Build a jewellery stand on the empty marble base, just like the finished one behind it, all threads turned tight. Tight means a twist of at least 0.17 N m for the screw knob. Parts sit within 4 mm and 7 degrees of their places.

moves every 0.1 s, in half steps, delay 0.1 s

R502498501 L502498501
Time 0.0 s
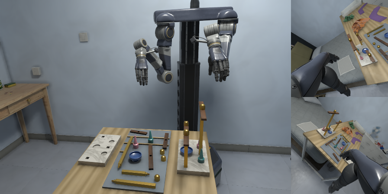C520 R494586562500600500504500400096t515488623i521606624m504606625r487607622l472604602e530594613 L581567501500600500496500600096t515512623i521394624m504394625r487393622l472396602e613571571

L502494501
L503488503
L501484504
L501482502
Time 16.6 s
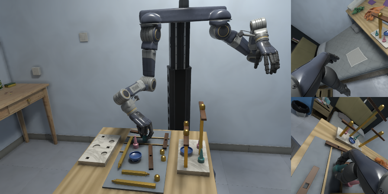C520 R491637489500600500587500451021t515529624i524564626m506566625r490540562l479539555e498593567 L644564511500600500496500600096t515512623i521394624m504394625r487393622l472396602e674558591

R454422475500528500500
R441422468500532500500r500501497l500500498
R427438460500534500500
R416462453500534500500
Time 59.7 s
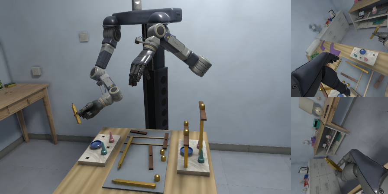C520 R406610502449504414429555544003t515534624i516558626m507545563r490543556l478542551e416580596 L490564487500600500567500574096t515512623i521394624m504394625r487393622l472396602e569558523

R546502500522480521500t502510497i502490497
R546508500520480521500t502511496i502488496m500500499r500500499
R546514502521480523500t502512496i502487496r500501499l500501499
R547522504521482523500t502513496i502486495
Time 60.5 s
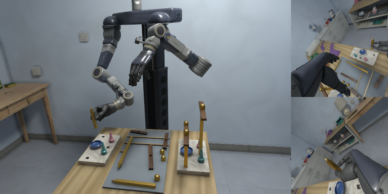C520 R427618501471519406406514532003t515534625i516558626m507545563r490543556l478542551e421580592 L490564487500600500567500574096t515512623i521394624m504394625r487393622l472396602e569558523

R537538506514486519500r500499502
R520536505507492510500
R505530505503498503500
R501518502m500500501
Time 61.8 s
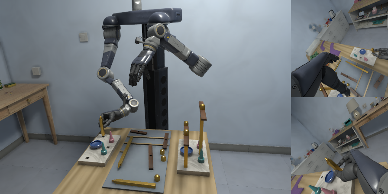C520 R435630502477525406403498524002t515534624i516559626m507544566r490542559l479541553e430580590 L490564487500600500567500574096t515512623i521394624m504394625r487393622l472396602e569558523

R499510504
R499512502498500501500
R499510502
R499506502
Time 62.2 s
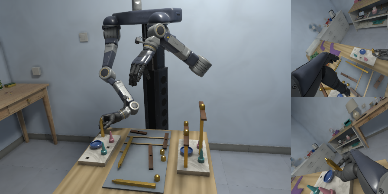C520 R434632502476523406403498524002t515534624i516559626m507544566r490542559l479541553e432580589 L490564487500600500567500574096t515512623i521394624m504394625r487393622l472396602e569558523

R499504504
hold
hold
R501498502
hold
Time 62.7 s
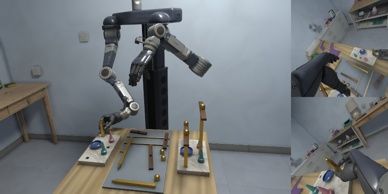C520 R434633502476523406403498524002t515534624i516559626m507544566r490542559l479541553e433580589 L490564487500600500567500574096t515512623i521394624m504394625r487393622l472396602e569558523

hold
hold
R498500501501502502500
R498504501
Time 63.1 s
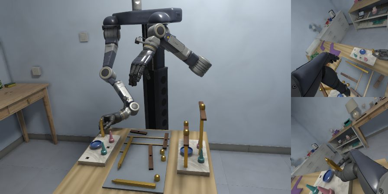C520 R434633502476523406403498524002t515534624i516559626m507544566r490542559l479541553e433580589 L490564487500600500567500574096t515512623i521394624m504394625r487393622l472396602e569558523

R501508502
R501508504
R499506502
hold
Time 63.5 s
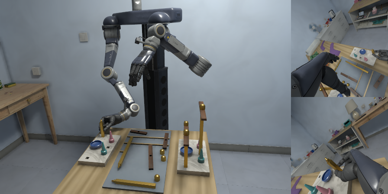C520 R434635502475523406403497525002t515534624i516559626m507544566r490542559l479541553e436580588 L490564487500600500567500574096t515512623i521394624m504394625r487393622l472396602e569558523

hold
Rt500506498i501491497
hold
hold
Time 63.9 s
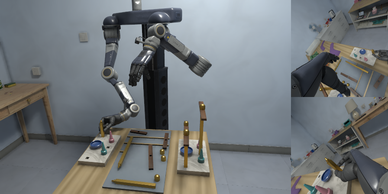C520 R434635502475523406403497525002t515534624i516558626m507544566r490542559l479541553e436580588 L490564487500600500567500574096t515512623i521394624m504394625r487393622l472396602e569558523

hold
Lm500501500
Li498500500m500515500r500508501l500501501
Li496500500m500547485r500538496l502520507
Li495500500m501554465r502562471l505552498
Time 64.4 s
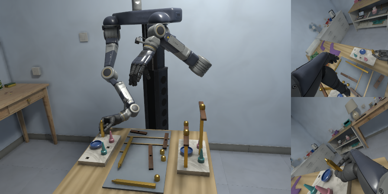C520 R434635502475523406403497525003t515533624i516558626m507544566r490542559l479541553e436580588 L490564487500600500567500574092t515512623i519394624m504416623r487408623l472402605e569558523

Lm502540454r502552451l507562471
Li498500500m502516466r503524452l505539452
Ll502512464
Lm501501495l500499484
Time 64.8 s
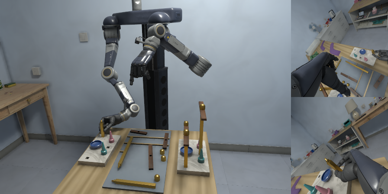C520 R434635502475523406403497525003t515533624i516558626m507544566r490542559l479541553e436580588 L490564487500600500567500574072t515512623i516395624m506456577r490460571l479462569e569558523

hold
Rt500504499i500496499 L499502498t500492501i500508501r500500499l500499497
Rt499500500i500499500 L497510490499498498500t500488501i500511501
Rt500498500i500501500 L495526474497494497500t500486501i500512501
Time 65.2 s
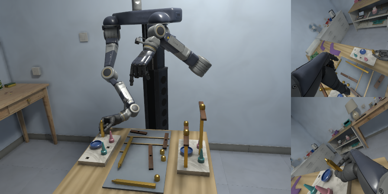C520 R434635502475523406403497525003t515533624i516558626m507544566r490542559l479541553e436580588 L490564486500600500567500574064t515507624i515400625m507456575r490460566l478461560e569559523

Rt500497500i500502500 L494542456497490497500t500487500i500513500
Rt500496500i499504500 L492554442497488497500t500487500i500514500
Rt500493500i499509500m500500502r500500502l500499501 L490560432495486495500t500487500i500512500
Rt500496500i499508499m500498504l500499504 L490564428494484493500t500488500i500512500e481514491
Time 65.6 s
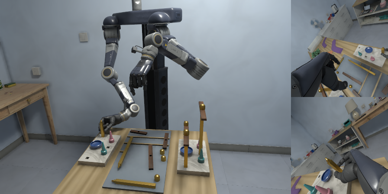C520 R434635502475523406403497525011t515528625i515563626m507544566r490542559l479541553e436580588 L489577473504600498560499580036t515488624i515419625m507456575r490460566l478461560e564563523

Ri500505499m500498504l500499504 L490564428494484493500t500490500i500512500e480510487
R503496510m500499504r500500502l500499504 L490564428495486495500t500491500i500510500e475512486
R506492523 L490564428495486495500t500493500i500504500e470512483
R501488533499502496500m500500502r500500502 L490564428494484493500t500497500i500502500e467508478
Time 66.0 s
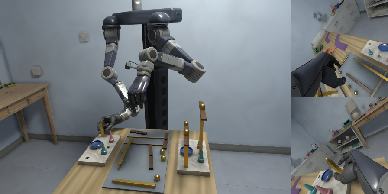C520 R435635503475523406403497525014t515526624i515568625m507542571r490542562l478539558e436580589 L487590458508600496552499586019t515478624i515431625m507456575r490460566l478461560e561565520

R489484536496506493500m499501502r500500502l501500501 L489564430494484493500t500501500e464506475
R476488532494514487500 L489564428494484493500t500496499i500506499m500500498r500500499l501500499e461504471
R461492517490520480500r500500502 L490564426495484495500t500498500i500501500m499500499r499500500l501500500e458502468
R451496509487522477500m500501501 L490564426495484495500t500495499i500503499r500500499e453498465
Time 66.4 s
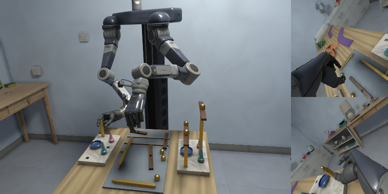C520 R431632510470523407405506532015t515526624i515569625m506543573r490542564l479539559e429582594 L485605441514599495541499591014t515475624i516434625m507456574r490460566l479461559e553566514

R448498508487524475500i500499500r500499501 L490564426496486495500t500501500i500498500m500500501r500500501
R451498509487526475500r500499501 L490562426496486493500t500501500
R451498511487524477500m500500501 L490562426494484493500i499498501
R451496511487524477500 L489560430495484495500
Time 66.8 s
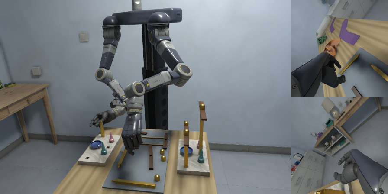C520 R418632512456521413418529549015t515526624i515568625m506543574r490541565l479539559e424583597 L483622422521598495529499596014t515474624i515433625m506456574r490460566l479461560e537564505

R452496513487526477500 L491556436496486495500
R454496515486526479500 L494548454497490497500
R454496515484526480500 L496534478
R455496517484526480500 L499518496
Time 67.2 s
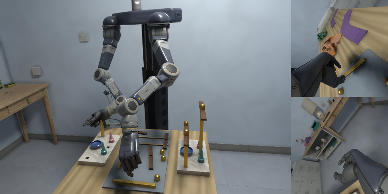C520 R408632514444521420433546558015t515526624i515568625m506543574r490541566l479539559e422584598 L481632412524597496522499598015t515474624i515432626m507456574r490460566l479461560e525562500

R457496518486526479500
R460496519484526480500 L499498504
R459494518484526480500 L499498502
R458494520484526480500
